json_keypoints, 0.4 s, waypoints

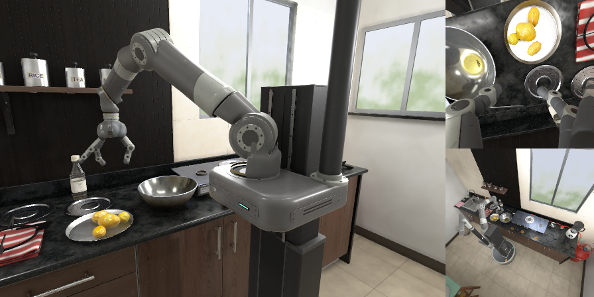R 310 -620 1072, 1 0 -100, 96 -30 1, 72, tips 0 -49 176, 30 125 157, 0 46 178, -30 125 157. Base. Camera 497 478 1346, -56 -80 -21, -82 57 1
{"arm": {"points": [308.9, -619.6, 1192.2, 266.0, -606.1, 1071.9, 353.8, -633.2, 1072.6], "thumb": [0.0, -48.8, 175.8], "index": [30.3, 124.8, 156.9], "middle": [0.0, 46.5, 177.9], "ring": [-30.3, 124.9, 156.9]}, "base": [0.0, 0.0, 0.000]}

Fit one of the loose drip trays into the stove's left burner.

{"arm": {"points": [307.3, -635.6, 1174.8, 276.0, -603.8, 1054.2, 340.2, -670.1, 1055.4], "thumb": [0.0, -49.2, 176.1], "index": [30.3, 124.2, 157.7], "middle": [0.0, 46.5, 178.2], "ring": [-30.3, 124.2, 157.7]}, "base": [0.1, 0.0, -0.001]}
